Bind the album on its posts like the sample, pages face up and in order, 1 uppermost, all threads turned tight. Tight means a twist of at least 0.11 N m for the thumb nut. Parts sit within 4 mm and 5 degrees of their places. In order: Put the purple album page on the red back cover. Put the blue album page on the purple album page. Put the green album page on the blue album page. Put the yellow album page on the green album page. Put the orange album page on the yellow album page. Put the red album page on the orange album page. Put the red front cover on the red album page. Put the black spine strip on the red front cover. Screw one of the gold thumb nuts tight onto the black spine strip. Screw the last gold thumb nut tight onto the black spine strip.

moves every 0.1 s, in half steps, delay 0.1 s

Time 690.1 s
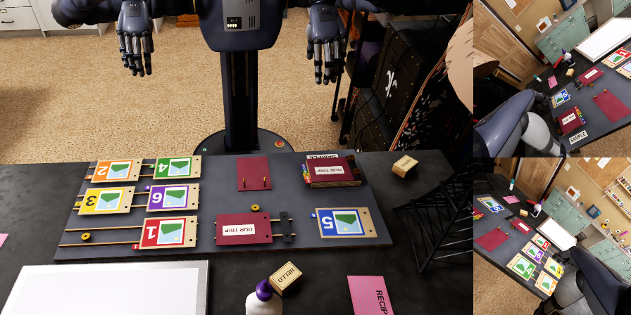C542 R442606464500600500506500400096t515488623i521606624m504606625r487607622l472604602e376595521 L544607447500600500494500600096t515512623i521394624m504394625r487393622l472396602e608590508

hold
B505500499
B516500497
B531500494
B544500491
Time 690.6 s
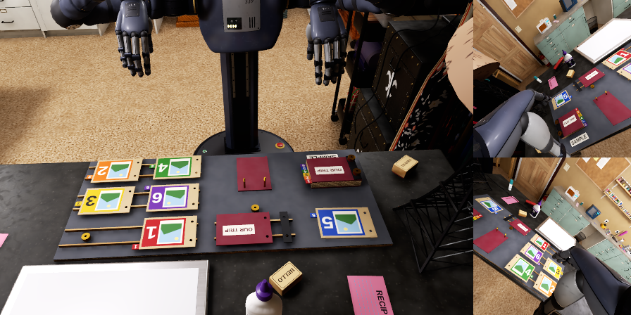C542 R441605459500600500505500400096t515488623i521606624m504606625r487607622l472604602e376595515 L543606441500600499495501600096t515512623i521394624m504394625r487393622l472396602e608590500

B553499489
B555499489
B553499491
B546500493
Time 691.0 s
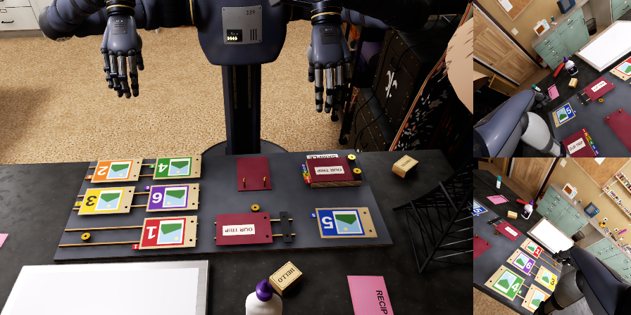C542 R438606436500600500502500400096t515488623i521606624m504606625r487607622l472604602e375595496 L539607415500600500498500600096t515512623i521394624m504394625r487393622l472396602e606590473

B534500494
B519500496
hold
hold
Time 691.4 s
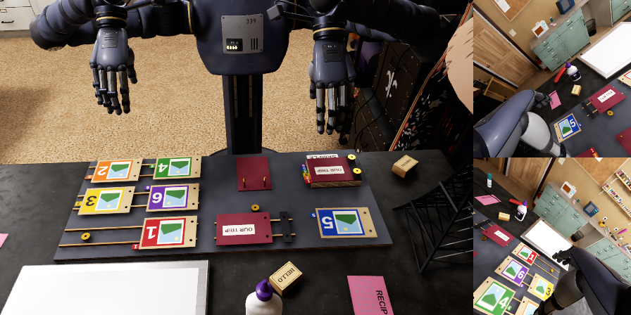C542 R436606426500600501501501400096t515488623i521606624m504606625r487607622l472604602e374595487 L538607404500600500499500600096t515512623i521394624m504394625r487393622l472396602e605590462

hold
hold
hold
hold
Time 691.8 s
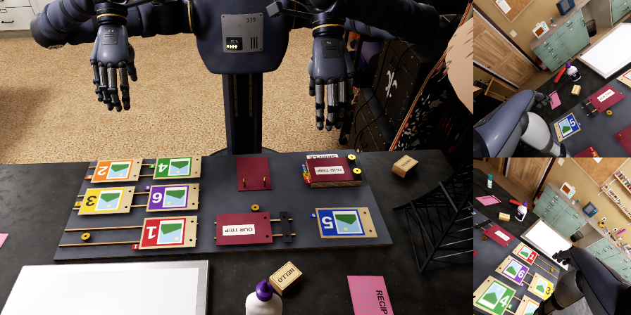C542 R437606427500600500501500400096t515488623i521606624m504606625r487607622l472604602e374595488 L538607405500600500499500600096t515512623i521394624m504394625r487393622l472396602e605590462

hold
hold
Rr500499500
Ri501500500m501500500r500482501l500495503
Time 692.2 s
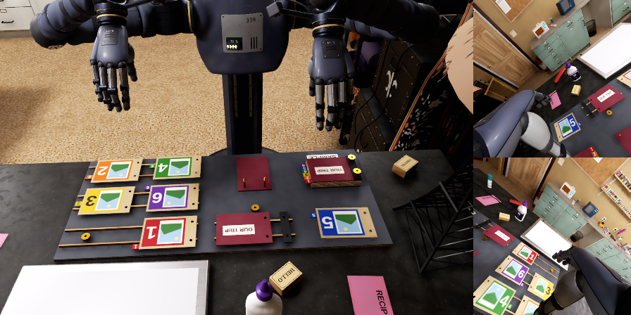C542 R437606427500600500501500400096t515488623i521606624m504606625r487606622l472604602e374595488 L538607405500600500499500600096t515512623i521394624m504394625r487393622l472396602e605590462

Ri502500500r501452490l503467506
Rm502500500r502437461l507440489
Ri502500500r502455449l507442460
Rl502470454
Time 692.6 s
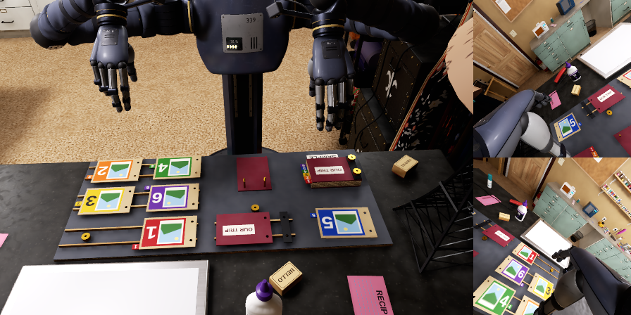C542 R436606427500600500501500400096t515488623i523605624m505606625r489547599l477556602e374595488 L538607405500600500499500600096t515512623i521394624m504394625r487393622l472396602e605590462

Rr501498480l501494469
Rl501501491
R500502500t500503501i500497501m500497500r500500495l501500496 L500498500
R505514496t500507502i500494502 L501484502
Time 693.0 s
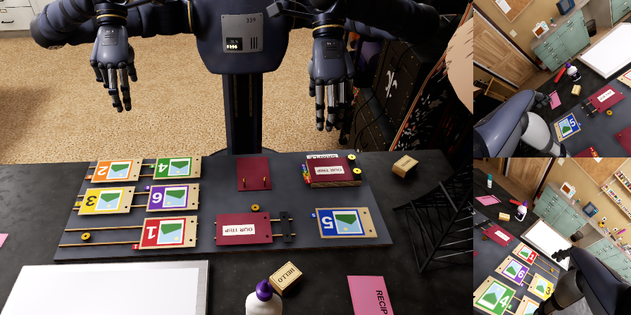C542 R437606427500600500501500400096t515488623i524605624m506606625r490540568l479539562e374595488 L538607405500600500499500600096t515512623i521394624m504394625r487393622l472396602e605590462

R509530492t500502501i500498501 L505468503500498500500
R514550486t500509502i500495501m500495500r500500499l500500499 L526468512500486500500
R520566480t500499500i500501500m500499500 L548480522500474500500
R525580476 L563494531500468500500e536490530
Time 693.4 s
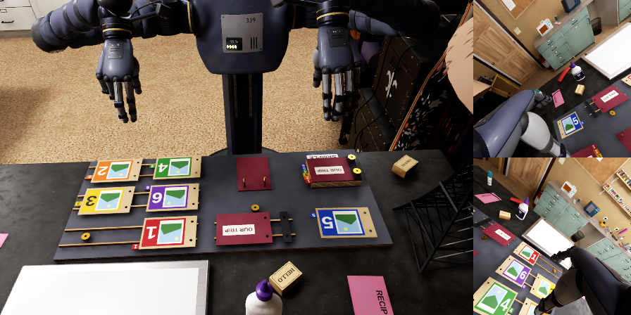C542 R439617424500600500501500400089t515495625i524598627m506601625r490540566l479539560e375599486 L543601408500600500489500599096t515512623i521394624m504394625r487393622l472396602e607588464

R528586474497500500500 L570502533500466500500e542478540
R526590475r500500501 L571506534500466500500e547474549
R526590475 L571504534500464500500e541468552
R525590474 L570506533502464499500e538472551
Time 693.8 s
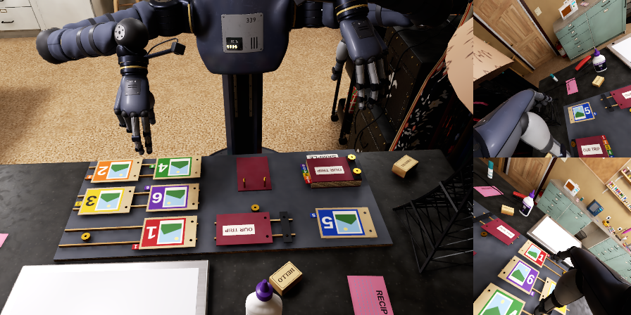C542 R445634419500600499501499400095t515492624i524601626m506602625r490540566l479539560e376604484 L557602414500600499467500594096t515512623i521394624m504394625r487393622l472396602e614584472

R526590472497498500500 L570506533502464499500e536476551
R526590472 L571506534502464499500e531476552
R525590474 L568504534500466500500e530478554
R523584478 L566504531500468500500e524478550
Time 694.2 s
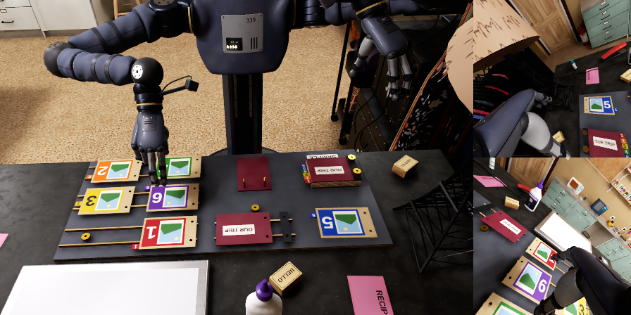C542 R450654413500600499502499400096t515491624i524601626m506602625r490540566l479539560e379612480 L572603422500600500442500581096t515512623i521394624m504394625r487393622l472396602e622578483

R517574483 L559504529502470499500e519482544
R509556489 L545504522502476499500e513490531
R505538496 L530502514500484500500e510496521
R502520499 L516500507500492500500e505496512
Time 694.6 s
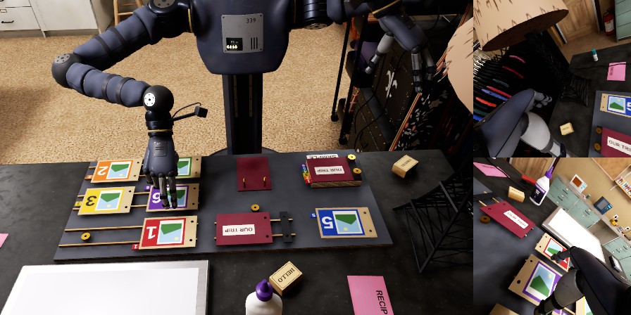C542 R454669409500600498502498400096t515491624i524601626m506602625r490540566l479539560e383620477 L585604427500600500426500567096t515512623i521394624m504394625r487393622l472396602e627575494

hold
R500500500
hold
hold
R500500500
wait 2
R498510501498500501500
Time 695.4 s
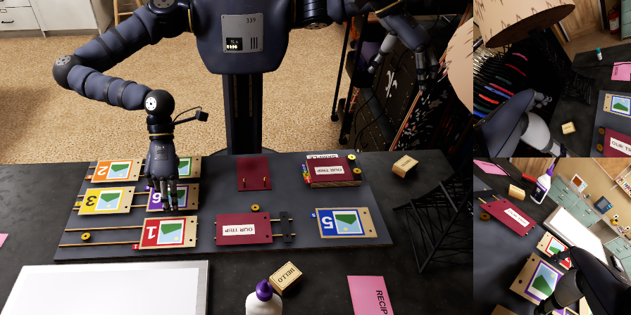C542 R454670409500600498502498400096t515491624i524601626m506602625r490540566l479539560e383621477 L585604428500600500425500566096t515512623i521394624m504394625r487393622l472396602e627575495

R500520503
R500524503
R500522500
R500514500
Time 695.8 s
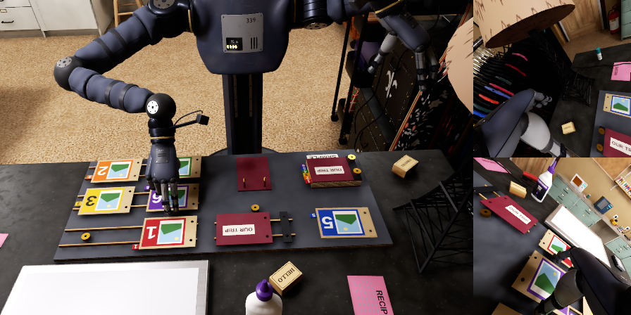C542 R454674410500600498502498400096t515491624i524601626m506602625r490540566l479539560e384623477 L585604428500600500425500566096t515512623i521394624m504394625r487393622l472396602e627575495

hold
hold
Rt500505500i500499499m500496500
Rt500506500i500498499m500495500
Ri500499499m500495500
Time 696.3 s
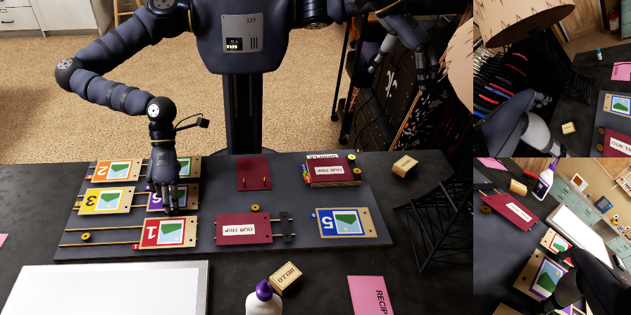C542 R454675410500600498502498400092t515493624i524599626m506601625r490540566l479539560e384623477 L585604428500600500425500566096t515512623i521394624m504394625r487393622l472396602e627575494

Rt500501500i500505498m500495500
Rm500495500
Rt500503501m501500500
Rt500509501i500503499m500499500r500500499
Rt500514502i500501500m500497500r500500497l500500498
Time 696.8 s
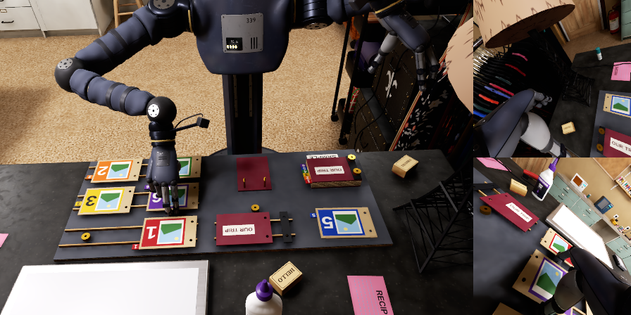C542 R454675410500600498502498400089t515494624i523599626m506597625r490540566l479539559e384623477 L585604428500600500425500566096t515512623i521394624m504394625r487393622l472396602e627575495

R500498500t500516501i500499500m500494500l501500497
R499482498i500498500m500493500r500500497
R500466500t500511501i500496501m500491500r500500497l501501497
R510452505500508500500r500500497
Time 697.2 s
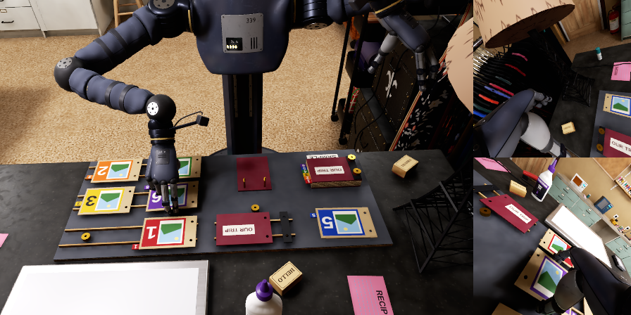C542 R454672410500600498501498400086t515498624i523600626m506599625r490540563l479539556e383622477 L585604428500600500425500566096t515512623i521394624m504394625r487393622l472396602e627575495

R522448510500518500500r500500497l500500498e519484473
R545464519500536500500r500500497l500500498e542492451
R563484528500554500500
R573496533500562500500r500501497l500501498
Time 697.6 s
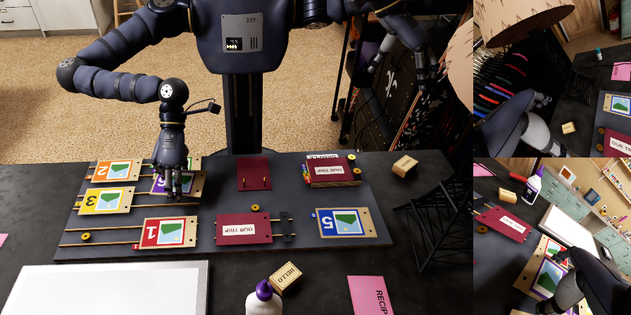C542 R462664414500600498475498403086t515497624i523599626m506598625r490540559l479540554e393621468 L585604428500600500425500566096t515512623i521394624m504394625r487393622l472396602e627574495

R577500535501564502500e610514425
R577502535503566500500e619486427
R577500535502564499500r500501499l500501499e616440433
R577500535501564502500e618406442
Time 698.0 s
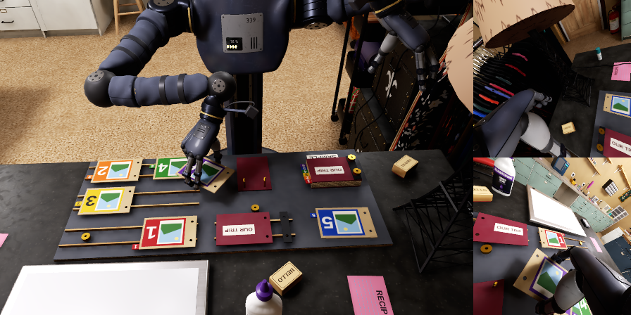C542 R479664422500600499433499426086t515497624i523599626m506598625r490541557l478541552e417617452 L585604428500600500425500566096t515512623i521394624m504394625r487393622l472396602e627574494

R573498533500566503500e626404456
R571498534498566501500r499501499l500501499e621428476 Le500502500
R572498536500564500500e612454489
R570498533502558499500e598470498
